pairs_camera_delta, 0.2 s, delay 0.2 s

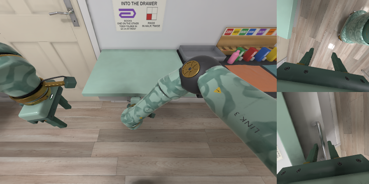R 1 59 633, 13 -24 96, 1 97 24, 32. L -255 81 363, 1 60 80, 17 78 -60, 59. Base. Head 0 49. Camera 1191, 0 -66 -75

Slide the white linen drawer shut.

R: position x=-1 y=+2 z=-10 grip=+3 | L: position x=+0 y=+0 z=+0 | base forward=+0 left=+0 turn_left=+0.0
